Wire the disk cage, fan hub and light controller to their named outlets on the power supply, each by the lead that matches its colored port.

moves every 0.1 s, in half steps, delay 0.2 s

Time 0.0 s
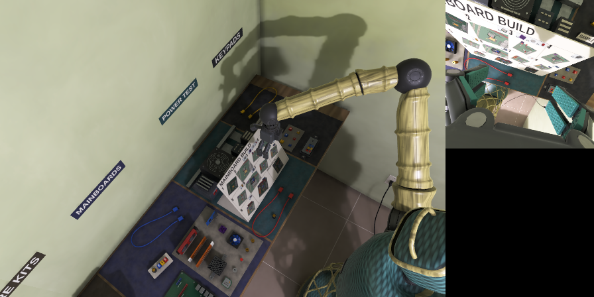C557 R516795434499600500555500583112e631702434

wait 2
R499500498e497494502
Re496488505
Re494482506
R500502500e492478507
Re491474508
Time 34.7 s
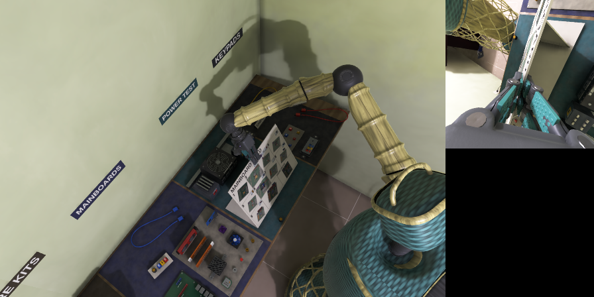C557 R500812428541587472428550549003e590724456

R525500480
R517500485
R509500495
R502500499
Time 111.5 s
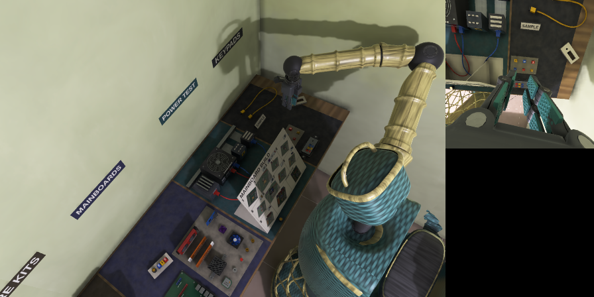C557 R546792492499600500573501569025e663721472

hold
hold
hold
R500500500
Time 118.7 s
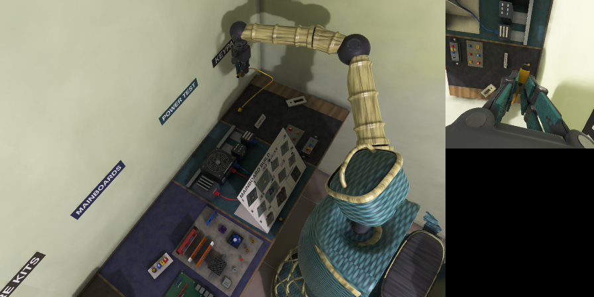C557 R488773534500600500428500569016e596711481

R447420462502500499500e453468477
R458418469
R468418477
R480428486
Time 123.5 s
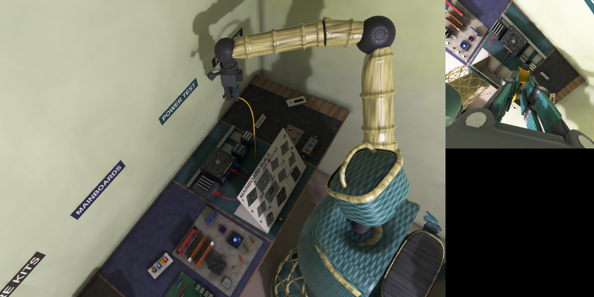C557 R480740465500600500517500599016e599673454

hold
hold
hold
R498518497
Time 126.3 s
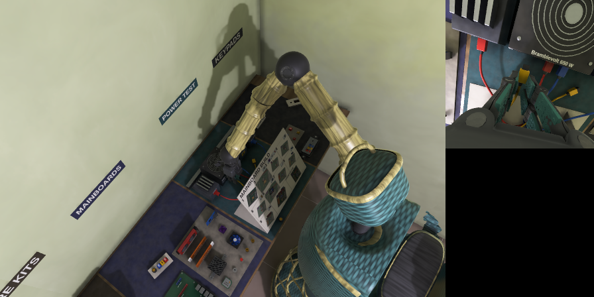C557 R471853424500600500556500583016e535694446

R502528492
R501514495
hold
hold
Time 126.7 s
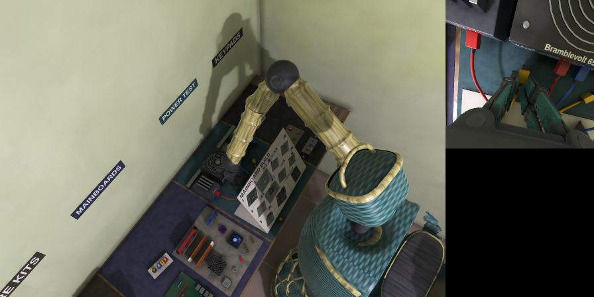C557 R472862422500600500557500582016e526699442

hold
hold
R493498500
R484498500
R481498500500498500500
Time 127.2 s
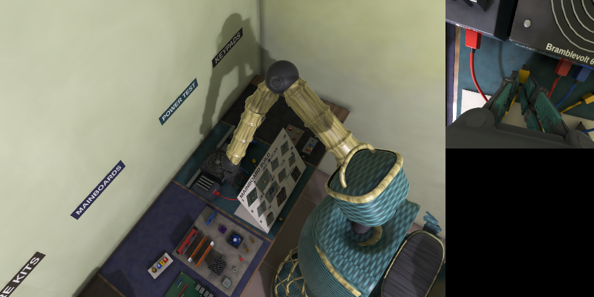C557 R472861422500600500557500582016e526699442

R481498500e501510509
R485500502
R490500506
R490500506
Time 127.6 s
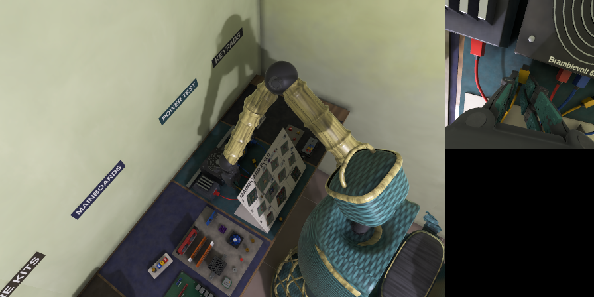C557 R468861422500600500556500583016e526701444

R490500506
R491500505
R493500504
R493500504501500502500
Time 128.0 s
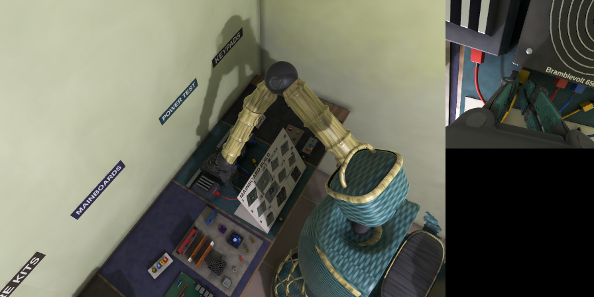C557 R465861424500600500556500583016e526703445

R491500505
R486500508501500502500
R486500511
R486500511
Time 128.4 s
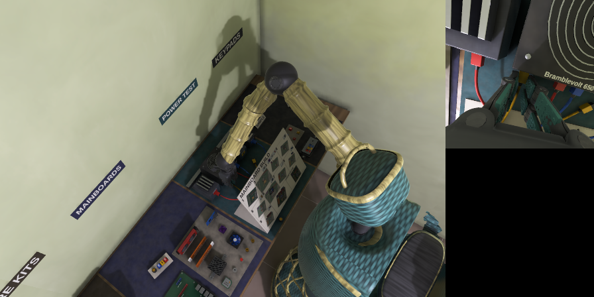C557 R464861424500600500556500583016e526703445

R486500511502500503500
hold
R487500510
hold
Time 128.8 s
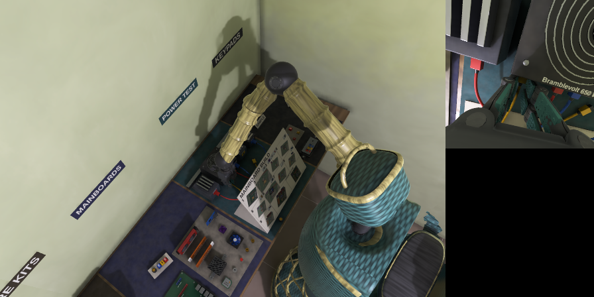C557 R463861425500600500556500583016e526704446

hold
R492500507
R495500503
R498500501501500502500
R502500499500500500500
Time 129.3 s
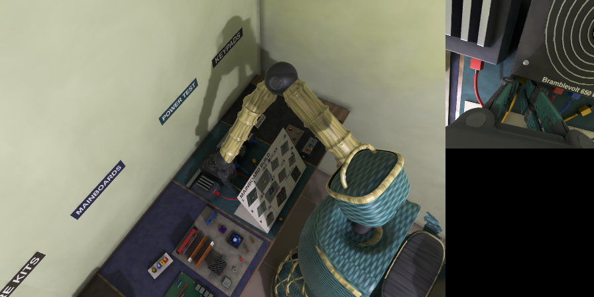C557 R463861425499600500556500583016e526703445

hold
R503500498
hold
hold
R503498498499500498510
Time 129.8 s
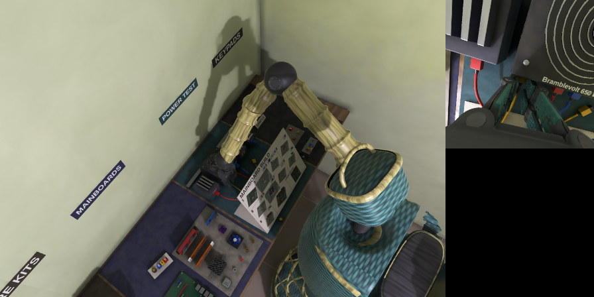C557 R463861425499600500556500583016e526703445

R503498498499500498509
hold
hold
R502492496
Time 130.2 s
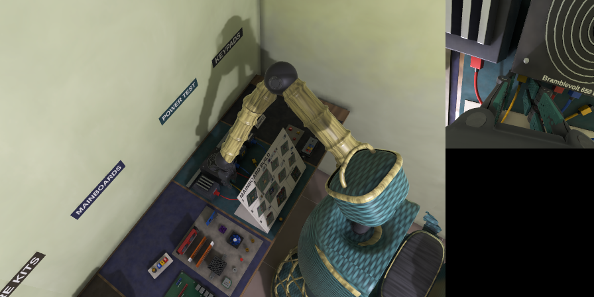C557 R464861425499600500555500583026e526703445

R510474494e516480500
R525458499500506500503e532464502
R545452513500516500500e546454503
R554462533500526500506e551458507
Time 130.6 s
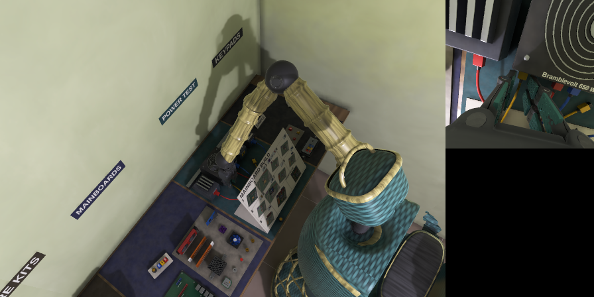C557 R465857424500600500556500583025e530698445

R556484548500532500500e545472513
R556502559499536498504e538486517
R556506562499536498500e534490517
R556504562501536497504e535490516
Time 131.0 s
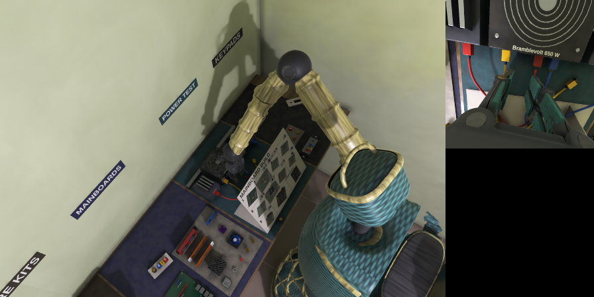C557 R477851432499600500572501569036e540691447

R555504560502536499500e535492516
R555508558502534499500
R553512554500530500500
R543514542500522500500
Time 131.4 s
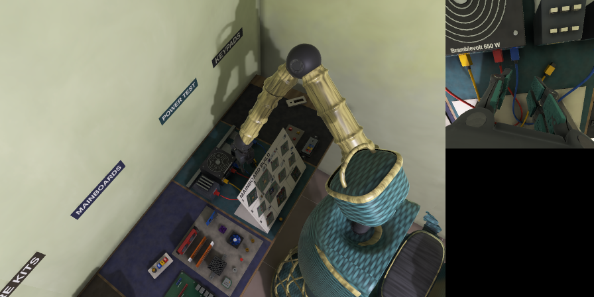C557 R488852444499600500587500550041e546690450

R531512528502514499500
R516508516501508497503
R506504506
hold
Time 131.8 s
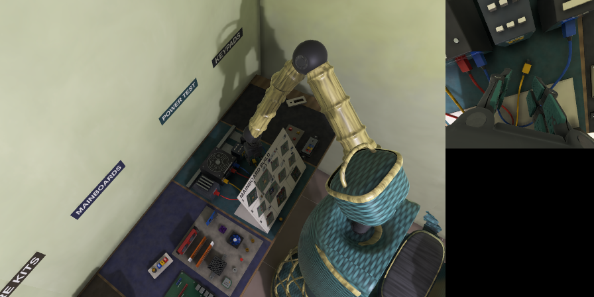C557 R498855454499600500594501534041e550690453

hold
hold
hold
hold
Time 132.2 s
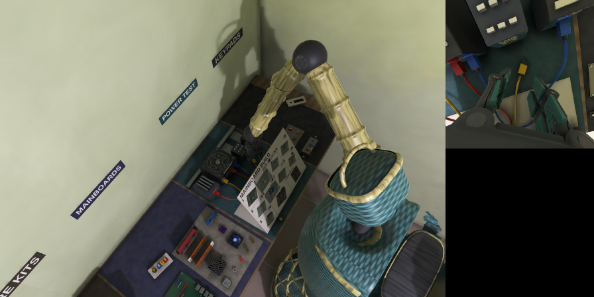C557 R499856455500600500595500533044e551690454

R500514500500500500491
R501530502500500500486
R502538499e473524505
R502540499e470526504
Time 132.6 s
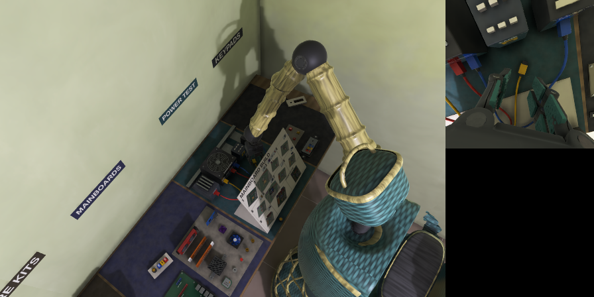C557 R499858455500600500595500533040e548692454

R501536502e469524500
R500530500e476520498
R499524498e480516498
R499518498e483512499
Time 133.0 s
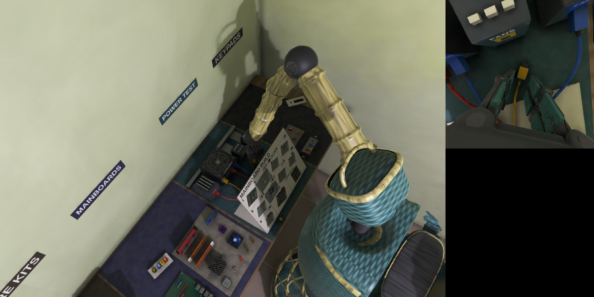C557 R499866455500600500595500533030e542698454

R500510500e490506499
Re497502499
hold
hold
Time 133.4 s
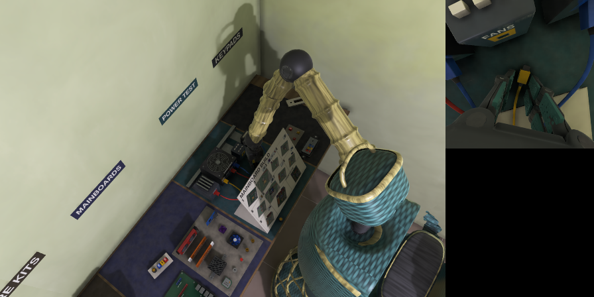C557 R499870455500600500595500533030e540699454

R500498500500500500470
hold
hold
hold
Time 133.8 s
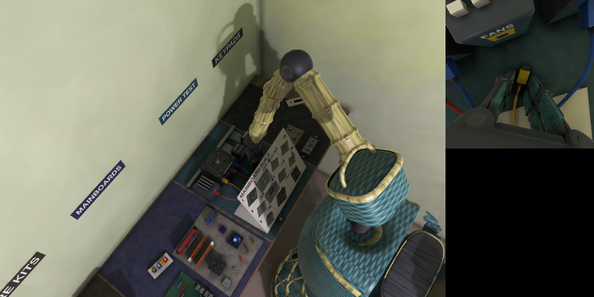C557 R499870455500600500595500533016e540699454

R499498498
R500486500501494502500
R501472502501484502500
R500466504500476500500e547486521
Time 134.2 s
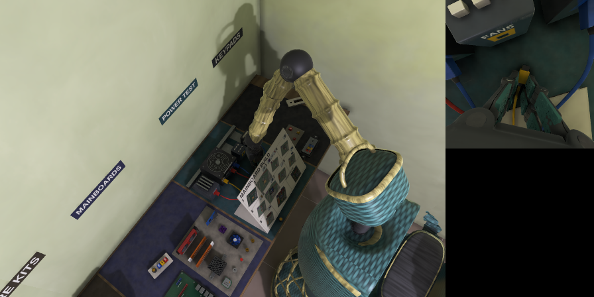C557 R499869455500600500594500533016e540699454

R499470510500468500500e553494531
R498480513500464500500
R497490514500464500500
R496496512500464500500
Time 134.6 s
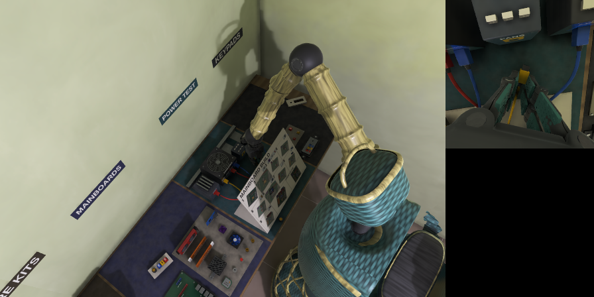C557 R499863457500600500586500552016e548696457

R496496512500464500500
R497496511500466500500e530516526
R497498511500470500500
R498498508500480500500
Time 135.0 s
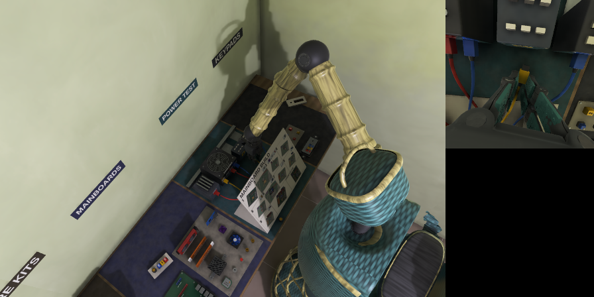C557 R498861460500600500566500575016e557700465

R498498504500488500500
R498500501500494500500
R500500500
hold
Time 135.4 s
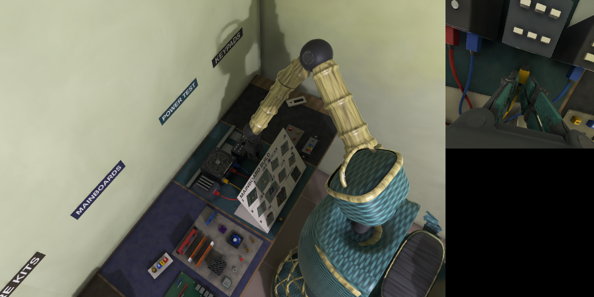C557 R498861461500600500557500582016e560701467

hold
hold
R492500498500498500500
R485500498
R485500498
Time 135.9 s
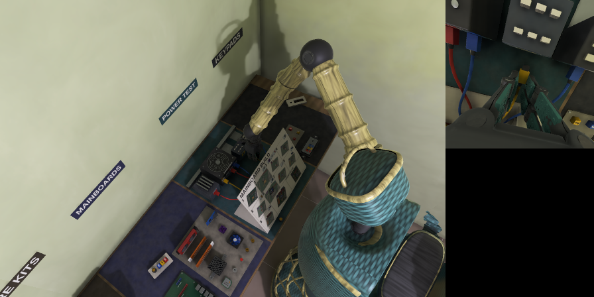C557 R498861461500600500557500582016e560701467

R486498499
R488498503
R489500504
R490500506
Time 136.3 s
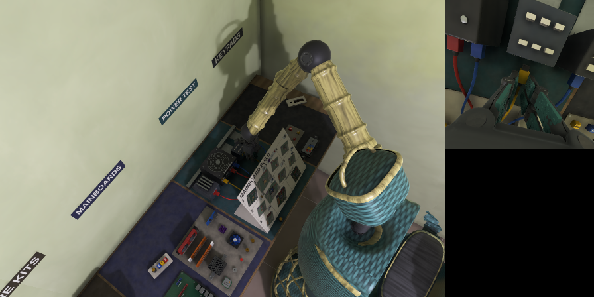C557 R494861461500600500556500583016e558702467

R491500505
R493500504
R493500504501498502500
R491500505
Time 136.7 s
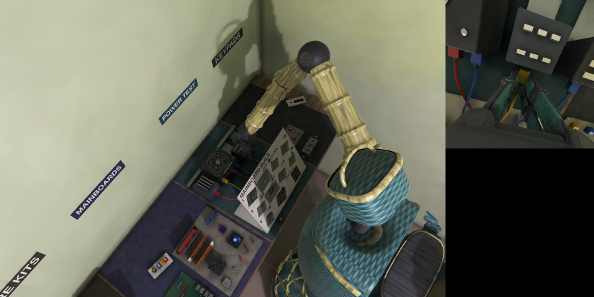C557 R492861463500600500556500583016e558703467

R490502506
R488500507
R485502509501500502500e500508504
R483502510
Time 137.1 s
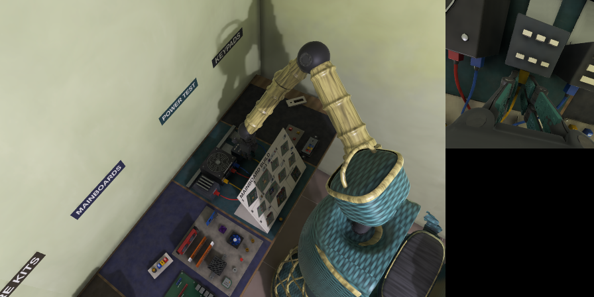C557 R491861463500600500556500583016e557704468

R485502509
hold
R488502507502500503500
hold
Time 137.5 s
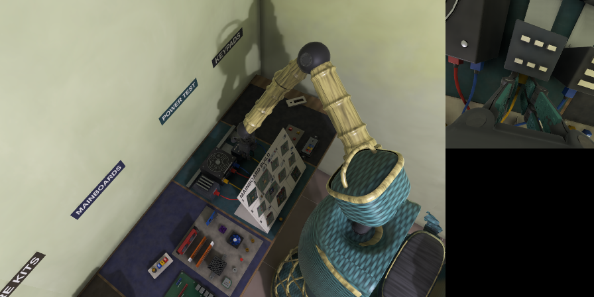C557 R490861464500600500556500583016e558705468

hold
R491502505
R495502503
R498502501501500502500
R502500499
